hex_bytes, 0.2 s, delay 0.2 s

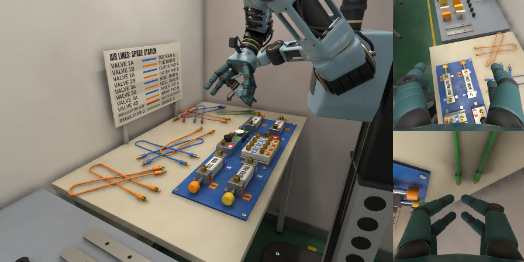R 319 418 1358, 73 68 -2, 3 0 100, 11, tips 19 -15 129, 19 12 129, -19 12 129, -19 -12 129. L 90 181 687, -44 77 -47, -72 0 69, 112, tips 19 66 131, 19 -66 131, -19 -66 131, -19 66 131. Base. Camera 495, -1 40 92, 100 2 0

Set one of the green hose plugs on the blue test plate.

8718098A1800800800D07800800800800800800800800800800800800800800800800800800000800800800800800800800800800800800800800800800
